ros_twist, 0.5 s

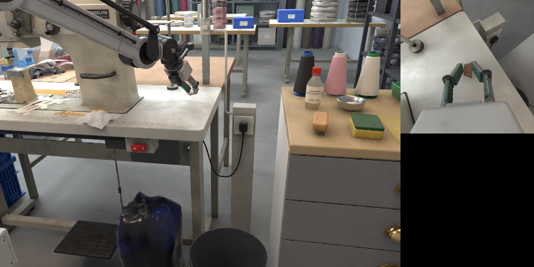R 876 -441 809, 62 -23 -75, -34 -94 0, 22. Base. Camera -325 -711 1173, 90 18 -41, 19 -98 -2

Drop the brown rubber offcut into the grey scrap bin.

twist: {linear: {x: -0.004, y: -0.009, z: 0.006}, angular: {x: 0.00, y: 0.00, z: 0.00}}
gripper: {position: 0.000}
cmd_vel: {linear: {x: 0.000, y: 0.000}, angular: {z: 0.000}}
